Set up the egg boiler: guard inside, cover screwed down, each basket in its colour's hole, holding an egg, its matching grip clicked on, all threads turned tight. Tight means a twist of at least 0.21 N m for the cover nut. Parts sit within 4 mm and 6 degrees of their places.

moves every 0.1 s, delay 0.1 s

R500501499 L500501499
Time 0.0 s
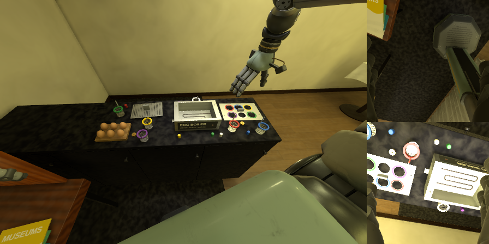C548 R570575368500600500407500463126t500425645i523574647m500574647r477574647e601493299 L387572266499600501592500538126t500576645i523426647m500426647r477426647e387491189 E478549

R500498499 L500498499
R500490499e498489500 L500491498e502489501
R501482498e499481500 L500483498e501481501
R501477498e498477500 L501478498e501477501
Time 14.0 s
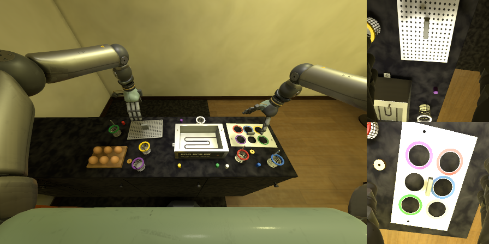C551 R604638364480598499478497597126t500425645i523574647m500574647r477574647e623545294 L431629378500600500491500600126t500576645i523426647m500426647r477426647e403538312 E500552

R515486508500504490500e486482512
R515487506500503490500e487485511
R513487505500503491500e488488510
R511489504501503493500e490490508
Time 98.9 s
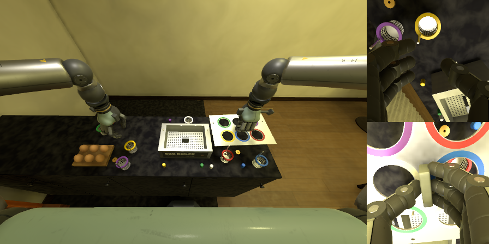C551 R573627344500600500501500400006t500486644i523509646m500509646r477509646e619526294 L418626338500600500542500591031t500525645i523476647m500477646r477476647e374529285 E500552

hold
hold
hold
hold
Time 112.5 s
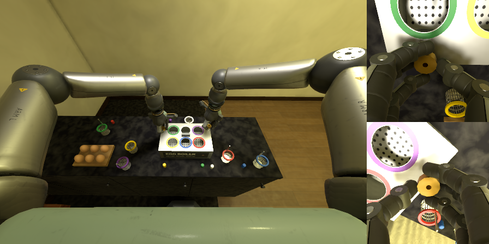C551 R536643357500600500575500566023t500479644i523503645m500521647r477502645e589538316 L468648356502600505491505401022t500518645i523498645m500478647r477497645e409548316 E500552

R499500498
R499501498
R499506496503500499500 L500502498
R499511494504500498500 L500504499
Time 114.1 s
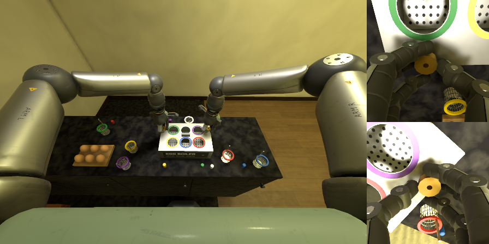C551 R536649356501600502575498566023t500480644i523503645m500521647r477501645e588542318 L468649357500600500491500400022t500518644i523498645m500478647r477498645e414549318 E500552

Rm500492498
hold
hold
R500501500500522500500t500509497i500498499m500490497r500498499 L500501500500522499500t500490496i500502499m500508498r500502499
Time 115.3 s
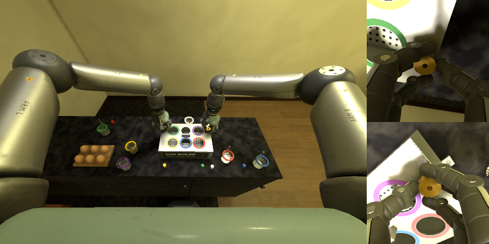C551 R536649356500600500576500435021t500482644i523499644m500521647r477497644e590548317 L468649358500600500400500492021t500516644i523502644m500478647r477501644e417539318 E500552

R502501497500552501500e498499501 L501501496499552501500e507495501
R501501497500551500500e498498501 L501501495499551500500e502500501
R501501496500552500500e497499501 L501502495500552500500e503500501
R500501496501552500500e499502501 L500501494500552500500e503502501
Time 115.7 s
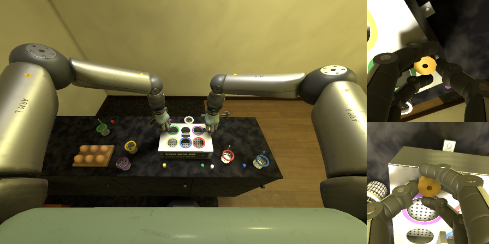C551 R536649356500600500498500400021t500482644i523499644m500520647r477497644e590548316 L468649357500600501431500572021t500517644i523502644m500478647r477501644e418537317 E500552

R500501496501552500500e498500501 L499501494499551500500e504500501
R500501496500553500500e498502501 L499502495499552500500e503501501
R500501496500552500500e497499501 L498502495500552500500t500488496e502502501
R499501496500552500500e498500501 L498502494500551500500e501503501
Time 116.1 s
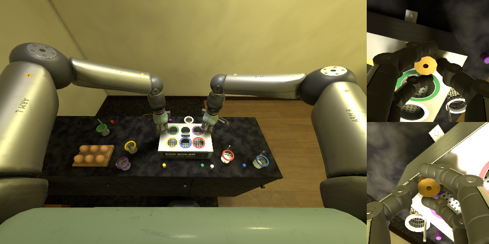C551 R536649356500600500427500432021t500481644i523499644m500520647r477497644e590548316 L468649357500600500501500600021t500517645i523502644m500479647r477501644e418537317 E500552

R499501496500552500500e497500501 L497502495500552500500e503501501
R499501496500552501500e498500501 L497502495500552500500e501500500
R498501496501553500500e498502501 L496502495500552500500e502503501
R498501496501552500500e497500501 L496502496500551500500e503502501
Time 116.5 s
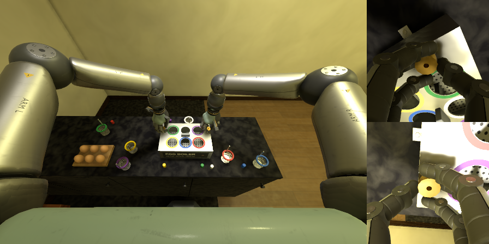C551 R536649356500600500400500504021t500482644i523499644m500520647r477497644e590549316 L469649357501600500571499570021t500518645i523502644m500479647r477501644e418537317 E500552

R497501497500552500500e497501501 L496502497500552500500e501504501
R497501497500551500500e496499501 L496502497500551500500e503500501
R497501497500553500500e497500501 L495502498500552500500e503501501
R497501498501553500500e497500501 L495502498500552501500t500488495e503501501
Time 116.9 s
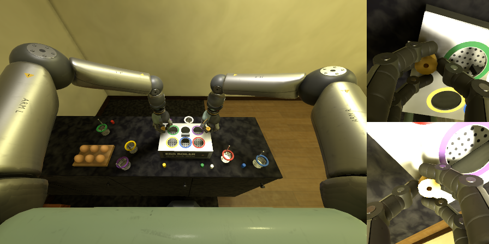C551 R536649356500600500433500574021t500482644i523499644m500520647r477497644e590549317 L469649357501600500600499499021t500518645i523502644m500479647r477501644e418537318 E500552

R498501498501552500500e498500501 L496502498500551500500e502503501
R497501498501551501500 L496502499500551500500
R498501499500549501500t500508498i500499500m500490498e500508500 L496502499500548500500t500491497m500507498e504495500
R498501499500534500500t500502499i500499500m500497499 L496502500500533500500t500497499m500503499e507492500
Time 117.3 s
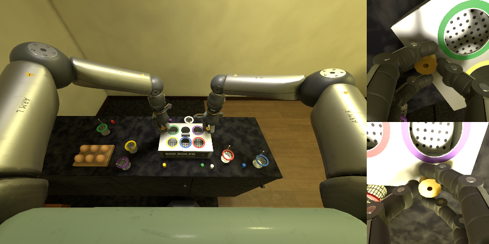C551 R536649356500600500505500600021t500482644i523499644m500521647r477497644e591551317 L468649357500600500571500429021t500517645i523502644m500479647r477501644e419536318 E500552

Rt500499500i500501500m500499500 L497502500t500501500m500501500e505495500
R498502499500484500500t500499500m500500499r500501500 L497502500500484500500t500501500i500499500m500499500r500499500
R499501500500460500500t500499500i500502500m500500499r500502500 L498502500500460500500t500501500i500498500r500498500
R499500499499450500500t500499500i500502500m500501500e495486502 L498501499500449501500m500499500
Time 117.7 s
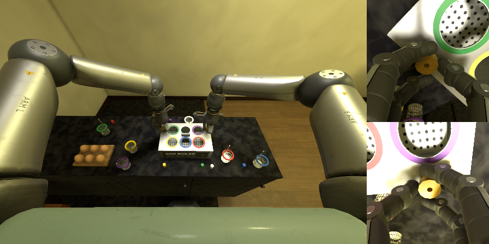C551 R536649356500600500497500600024t500480645i523500644m500523647r477497644e591551317 L468649357500600500576499435024t500520645i523502644m500478647r477501644e420535318 E500552

R499500499499448500500t500497500i500504500m500502500r500504500 L499500499500448501500t500502500i500495501m500497500r500496501
R500500500500448500500t500493500i500510501m500506500r500512501 L499501499501448501500t500506500i500487502m500494500r500489502
R500500499500448500500t500488500i500518502m500508500r500522502 L499501499501448500500t500510499i500477502m500491500r500482502
R500500499500449500500t500491500i500520502m500505499r500522502e494488501 L499500499500449500500t500510499i500474502r500480502
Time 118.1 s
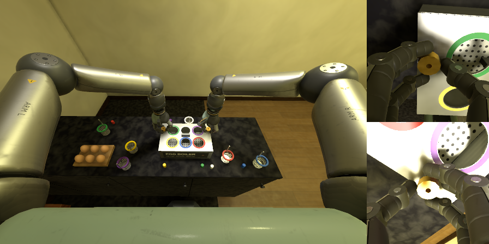C551 R536650356500600500421500561036t500474645i523509645m500527647r477508645e589546317 L468650357500600500598500517036t500526645i523490645m500472647r477491645e415543318 E500552

R500501499500448500500t500496500i500515501m500502499r500517502 L499500499500448500500t500506499i500484501m500497499r500485501
R500501499500448499500t500501500i500509501m500499500e492485501 L501501499500448500500t500501500i500494501m500501500r500491501
R500500498499449499500m500498500 L501500499500448500500t500497500
R501500499499448500500t500503500m500497500 L500501498500448501500t500496500m500503500r500498500e500506501
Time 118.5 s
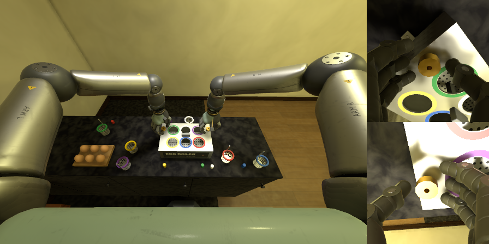C551 R536649356500600500401500487041t500470645i523524647m500529647r477524646e586539318 L468649357500600500557500583043t500531645i523475647m500470647r477476647e413549317 E500552

R500500499500449500500t500503500m500497500 L500501499500449501500t500496500m500503500e502498502
R500500499500449500500m500497500e495496501 L501500499500450500500m500503500r500499500
R500501499499448500500e500503500 L500500498500449500500m500503500e502499501
R501502499499448500500 L500501498500448500500
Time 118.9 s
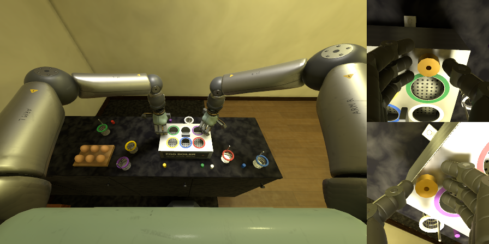C551 R536649356500600500439500421035t500473645i523524647m500525647r477525646e585537318 L468650357500600500483500599036t500527645i523475647m500473647r477475647e413549317 E500552

R500500499500449500500e499498500 L501500500500448501500e504496502
R499500499500450500500e498502501 L499501499500449501500
R500501498500449500500e500505501 L500499499500449500500e502497500
R500500499500449500500 L500501498500449500500e501498501
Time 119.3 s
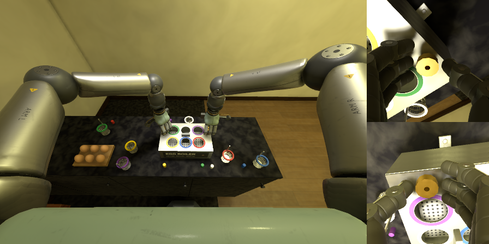C551 R536649356500600500513500401034t500473645i523524647m500525647r477525646e585537318 L468649357500600500418500557035t500527645i523475647m500474647r477475647e413549317 E500552

R500500499500449499500e497500501 L500500499500449500500e501501500
R500500499500449499500 L499501498500449500500e502499500
R500501498499448500500e499500500 L499501499500448501500e502500502
R500500499499449500500e500502500 L501500499500449501500e504498502
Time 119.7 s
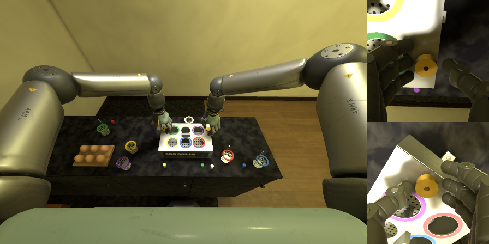C551 R536649356500600500579500438034t500473645i523524647m500525647r477525646e585536318 L468650357500600500401500483035t500527645i523475647m500474647r477475647e414549318 E500552

R501502498499448500500e501503500 L501501498500448500500
R500500500500448500500e498499501 L500500499501448500500e501497499
R500500499500449500500e497500501 L499501499500449500500
R499500499500449500500 L500500499500449500500e502497501
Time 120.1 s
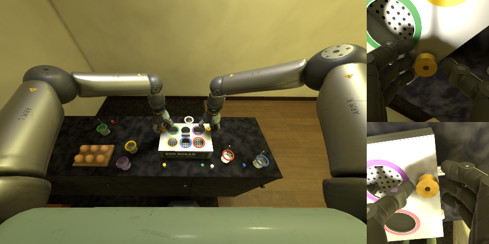C551 R536649356500600500599500512034t500473645i523524647m500525647r477525646e585537318 L468649357500600500442500418035t500527645i523475647m500474647r477475647e413549318 E500552

R500500499500448500500t500502500i500498500m500498500r500499500 L499501498500448500500t500499500i500502500m500502500r500502500
R500500499499449500500t500505500i500495500m500495500r500495500e494492500 L500500499500449500500t500496500i500505500m500506500r500505500e500505500
R500501498499453499500i500495500m500495500e491490500 L500501499500452500500i500506500
R500501499500471500500t500505500i500495500m500495500r500495500 L500500499500471501500t500496500i500506500m500506500r500505500
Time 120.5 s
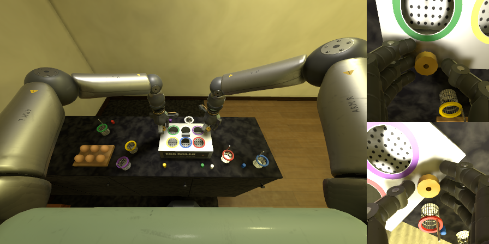C551 R536649356500600500564500577028t500476645i523521647m500522647r477522646e582533318 L468649357500600500515500401028t500524645i523479647m500478647r477479647e413551317 E500552

R500500499500489500500t500505500i500496500m500498500r500495500 Lt500496501m500505500r500505500
Rt500501500i500499500r500500499 L500501498500499500500t500496501i500503500m500501500
Rt500504498i500498499m500496499r500499499 Lt500498500i500501500m500502499r500501500
Rt500508497i500497499m500494498r500498499 Lt500497498i500502499m500504498r500501499
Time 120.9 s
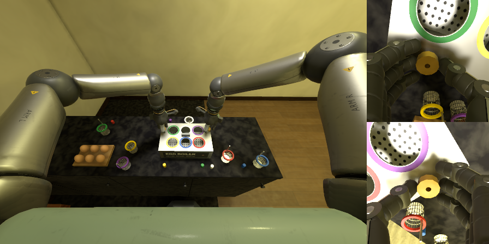C551 R536649356500600500556500583025t500479645i523518647m500521647r477519646e581532318 L468649357500600500524500403024t500521645i523483647m500479647r477483647e413551317 E500552

Rt500510496i500496498m500493497r500496499 Lt500493497i500504499m500508498r500503499
Rt500511496i500496498m500492497r500495499 Lt500489496i500506498m500510497r500505498
Ri500497499m500491498
Ri500498500 L499501499t500490496i500505498m500511497r500504499
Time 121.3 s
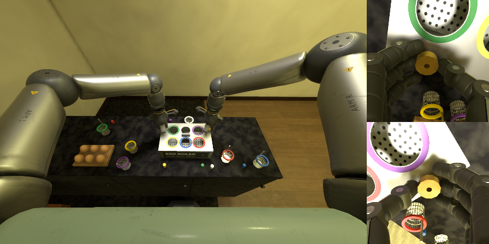C551 R536649356500600500556500583023t500481644i523513645m500521647r477514645e581532318 L468649357500600500524500403021t500519644i523488645m500480647r477487645e413552317 E500552

R501500499i500498500 Li500503499
Rt500510497m500490497r500499500 Lr500502500
Rm500489497 Lt500490497m500512497
Ri500499500r500499500
Rt500511496i500499500r500499500
Rr500499500 Lt500492497i500499500m500511497r500499500
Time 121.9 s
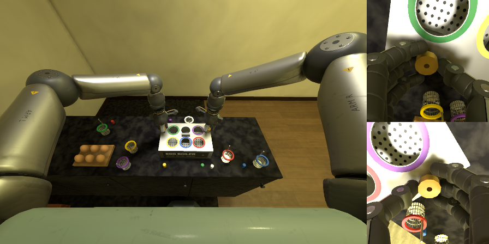C551 R536649356500600500556500583022t500481644i523511645m500521647r477512645e581532318 L468649357500600500524500403021t500519645i523490645m500480647r477489645e413552317 E500552

Ri500499500 Lt500493498i500499501m500509498
Rr500499500 Lt500494498i500498501r500498501
Rm500488497 Lt500495498
Lm500508498
R501500499500512500500 L500501499500512500500t500496498i500499500m500507498r500499500
R500501499501533500500 L500501498500534500500t500496499m500508498r500499500
R500501499501548500500 L500501498500549500500t500495499
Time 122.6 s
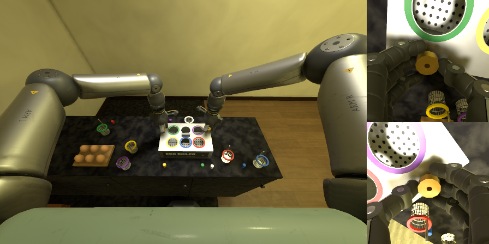C551 R536649356500600500574500567021t500481644i523510645m500520647r477512645e583534318 L468649357500600500500500400022t500520644i523489645m500480647r477487645e413550318 E500552

R500500499500553500500 L500501498500553500500t500493498i500501500m500509497r500501500e505485501
R500501499500553500500t500510497m500489497 L500501498500554500500t500492498m500510497
R501500499501554500500t500509497e507511500 L500501498500555500500t500493498
R501500499501553500500r500501500 L500501498499554500500t500495498m500509497
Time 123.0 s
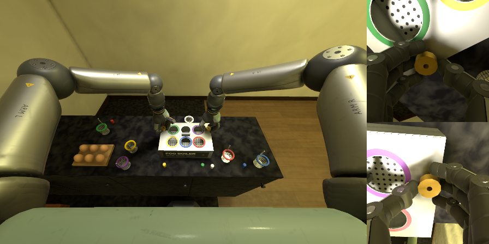C551 R536648356500600500600500504022t500481644i523510645m500521647r477512645e585538317 L468648357500600501435500424021t500518644i523489645m500479647r477488645e414545318 E500552

R501501498501554500500t500509497i500501500m500490497 L500501497499555500500t500497499i500499501m500509498r500499500
R500501498501553500500t500508497m500491497 L500501497500554499500t500499499i500498501m500508498r500498500
R500501497500553500500 L500501497500554500500e508485500
R500501497500555500500t500508498i500501501r500501501 L500501496500555500500t500499500i500498500
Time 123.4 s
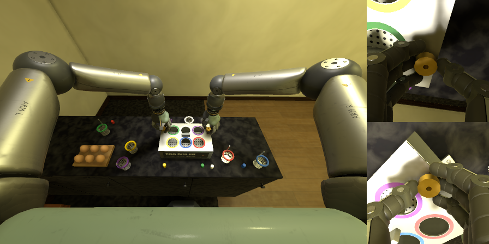C551 R536649356500600500563500422022t500481645i523511645m500520647r477512645e589545317 L468649357500600501400500508023t500519644i523488646m500479648r477487645e417539317 E500552

R501501497501553500500e503509500 L499501497499554500500t500497499i500499500m500510497e507495501
R501501497501553500500t500510497 L499501498499554500500t500493498i500502499m500511497r500502500e501503501
R500501497500554500500t500510497e499500501 L499501498500555500500
R500501497500553500500t500509497m500493498 L499501498500554500500t500491497e501498500
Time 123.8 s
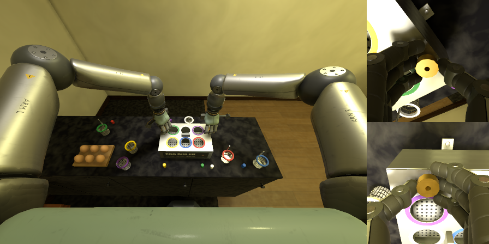C551 R536650356500600500486500401021t500480645i523512645m500519647r477513646e590549317 L468650357500600500439500579022t500519644i523489645m500480647r477488645e419537317 E500552

R500501497501553500500t500507498e498500501 L499501497500554500500t500492498e500502500
R500501496501553500500t500506498i500501500m500494498r500501500e498499501 L499500497500554500500t500493498e500502500
R499501496500553500500e498500501 L499501497500554500500t500494498m500509497e500500500
R499501497500553501500t500505498e498500501 L499501497500553499500t500494498i500499500r500499500e501499500
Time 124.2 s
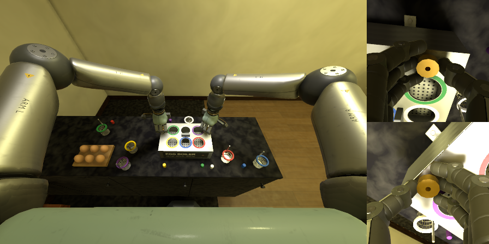C551 R536649356500600500418500442022t500480645i523513646m500519647r477514646e590549316 L468649357500600500517500599022t500520645i523489645m500481647r477488645e418537317 E500552

R499501497501553500500i500501500r500501500e497499501 L499501497500554500500t500495498i500499501m500507498e502502501
R499501497501553500500t500506498e497498501 L499501497500554500500m500506498e502502501
R498501497500553500500t500507498i500499500m500493498r500499500 L499501497499554500500t500492498m500506498e502502501
R498500498500553501500t500509497m500492498e497500501 L499501497499555500500t500490497i500501500m500507498r500501500e502503501
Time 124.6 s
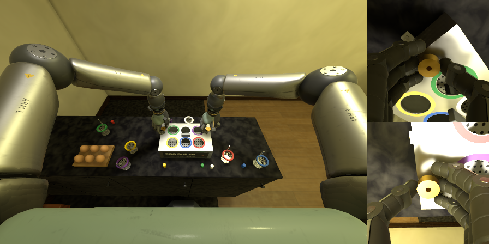C551 R536650356500600500402500520022t500480645i523513646m500520647r477515646e590549317 L468650357500600500584500555022t500522645i523488646m500482647r477488645e418537318 E500552

R499501498501553501500t500510497 L499501497500554500500t500489497i500502499e500500500
R498500498501554500500i500498500r500498500e497499501 L499501496500554499500t500490497e502498500
R498500498501554500500t500508498i500499500r500499500e496498502 L498501496500555500500t500491497e502498500
R498500499501553500500t500506498i500501500m500492498r500501500e496500501 L498501496500555500500t500492498i500499500m500507498r500499500
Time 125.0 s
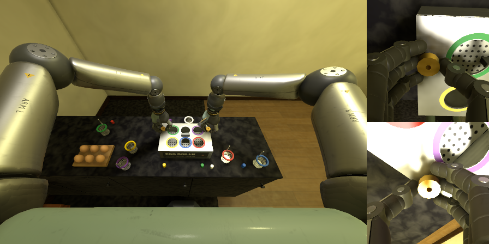C551 R536649356500600500447500585021t500481645i523511646m500520647r477513646e590549317 L468649357500600500597500475021t500521645i523490645m500482647r477488645e418537318 E500552

R499500499500554500500t500504499m500493498e496501501 L498501497499554500500t500494498m500506498
R499500499500544500500t500502499i500501500m500497499r500501500 L498501497499544500500t500497499i500499500m500503499
R499501499501525500500t500501500i500499500m500499500r500499500 L498501498500525500500t500501500i500501500m500501500r500501500
R499501499500498500500t500500499i500499500m500501500r500499500e499497502 L498501498500499500500i500501500m500501500r500501500
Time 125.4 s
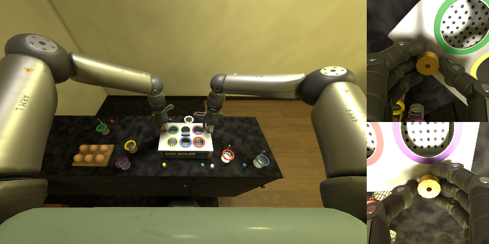C551 R536648356500600500506500600023t500480645i523512646m500521647r477514646e590549317 L468649357500600500564500424023t500521645i523489645m500480647r477488645e421532318 E500552

R499501498500471500500t500499500i500501500r500501500e496490501 L498501498500471500500t500501500i500499500m500500499r500499500
R499501499500454500500m500501500 L499501499500453500500t500501500m500499500r500498500
R500500499499449500500t500499500i500502500m500501500r500502500 L500501499500449500500t500502500i500498500m500499500
R500500500499448500500t500495499i500505500m500504499r500505500e494486502 L501500500501448500500t500505500i500494500m500495500r500494500
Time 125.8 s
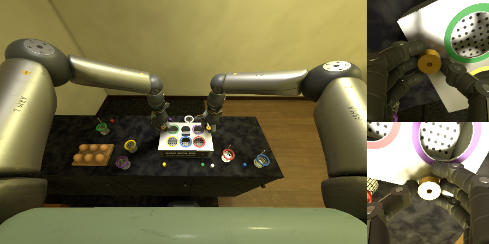C551 R536647356500600500449500586026t500479645i523513646m500523647r477514646e590545317 L468648357500600499596500472026t500523645i523488645m500480647r477487645e418536318 E500552

R501501499500449500500t500493499i500511500m500505499r500509500 L500501500501449501500t500507500i500488501m500494500r500490501
R500500499500448500500i500510501m500503500r500509501 L500501500500448501500t500507499i500489501m500496499r500490501
R500501498500448499500t500497500m500501500e490488502 L500501498500448500500t500503500i500492501
R500500499500448499500i500504501m500499500 L500500499501448500500t500499500
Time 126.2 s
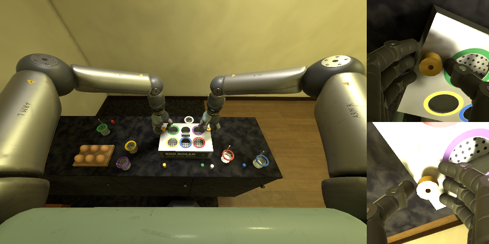C551 R536650356500600500403500525036t500473645i523523646m500526647r477523646e587541317 L468650357500600500588500548037t500530645i523477646m500475647r477477646e415544318 E500552

R500500499500449500500 L500500499500449500500t500497500r500498500
R500500499499449500500r500501500 L500501498500449500500
R500500499499448500500t500501500e494494501 L500501499500448501500i500499500
R500501499499449500500e497499501 L500500499500449501500e501504500
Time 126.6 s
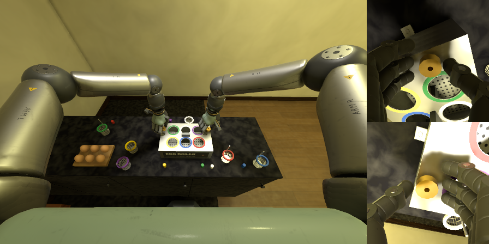C551 R536649356500600500414500450035t500473645i523525647m500526647r477525647e585537318 L468650357500600500528500596035t500528645i523476646m500475646r477475646e413550318 E500552

R500501499500448500500e497500501 L501500499500449500500e501498500
R500500499500449500500e500500500 L501500499500450500500
R500500499500450500500e500501500 L500501498500449500500e503499501
R500501499500449500500e498501501 L499501498500448500500
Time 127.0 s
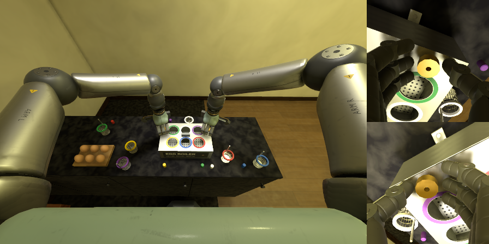C551 R536649356500600500474500403035t500473645i523525647m500526647r477525647e585537318 L468650357500600500453500588035t500527645i523475646m500475646r477475646e413550317 E500552

R500501498499448499500e497499501 L500500499500448501500e504496501
R500500499499449499500e498502501 L500501499500450501500
R500500499500448500500 L500500499500448500500e502498500
R500501499500449500500e499499500 L499501499500448500500
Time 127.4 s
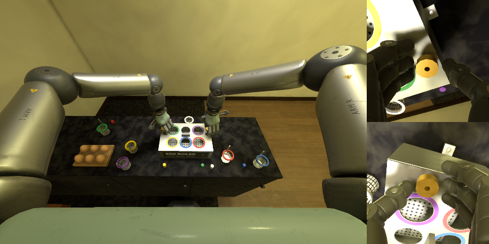C551 R536649356500600500550500413035t500473645i523525647m500526647r477525647e585537318 L468650357500600500404500529035t500527645i523475646m500475646r477475646e413549317 E500552

R500500498500448500500 L500499499500448500500e502496501
R500500498499449500500e498501501 L500501498500449500500
R500500499499448500500e500504500 L500500499500449501500e503500502
R501502499499448500500e500503500 L499502498500448501500e503498501
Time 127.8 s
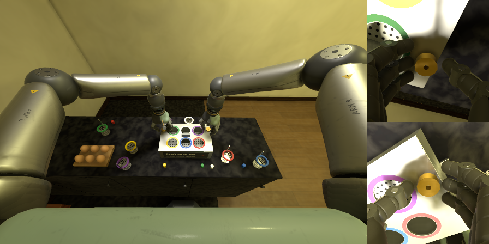C551 R536649356500600499597500475035t500473645i523525647m500526647r477525647e585537318 L468650357500600499412500453035t500527645i523475646m500475646r477475646e413550318 E500552

R500499500500449500500e497498501 L501499500501448500500e501496500
R500501498500449500500e497499501 L500501498500449500500e502498500
R499501498500449500500 L500501498500449500500
R500500499500450500500t500503500i500496500m500496500r500497500 L500500499500450500500t500496500i500503500m500503500r500503500
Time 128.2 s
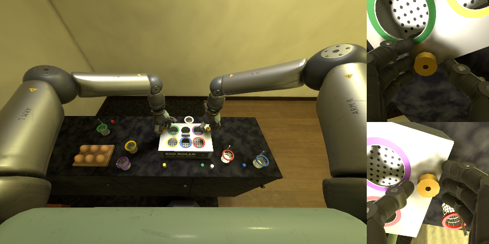C551 R536650356500600500586500550035t500473645i523525647m500526647r477525647e584536318 L468650357500600500472500404035t500527645i523475646m500475646r477475646e413550317 E500552

R500500499500449500500t500504500i500495500m500495500r500495500 L499500499500449500500t500495500i500504500m500505500r500504500e499508501
R500500499500459500500t500504500i500495500m500495500r500495500 L499501499500459500500t500495500i500504500r500504500
R500500499500480500500t500504500i500495500m500495500r500495500 L500500499500480500500t500495500i500504500m500505500r500504500
Rt500504501i500496500m500499500r500496500 Lt500495500i500504500m500505500r500504500
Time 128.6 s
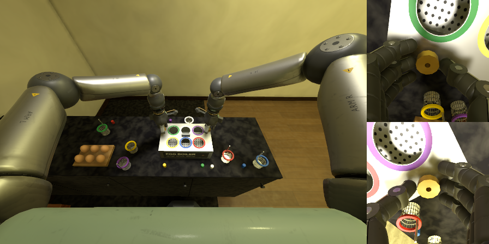C551 R536650356500600500547500588026t500477644i523520647m500522647r477520647e582532318 L468650357500600500527500404026t500522645i523479646m500479647r477479646e412553317 E500552

Rt500504500r500497500 Lt500498500i500501500m500501500r500501500
R500501498t500502500m500497499r500499500 L501501498t500496499i500501500m500502499r500501500
Rt500506498i500497499m500494498r500498499 Lt500491497i500503499m500505498r500502499
Rt500510496i500495498m500491497r500496498 Lt500488495i500505498m500508497r500504498
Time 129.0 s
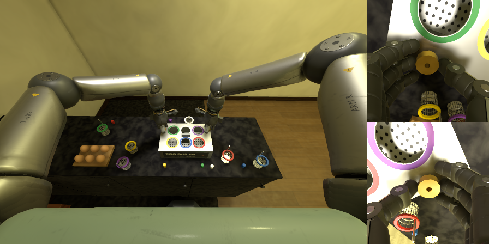C551 R536650356500600500547500588025t500479645i523517647m500522647r477517646e581532318 L468650357500600500527500404023t500519645i523482646m500479647r477482646e412554317 E500552

R501501498t500511495i500495498m500490497r500495498 Lt500490496
Rt500511496i500495499m500489498r500495499 Lt500489496i500504499m500510497r500504499
R501501499m500488497
hold
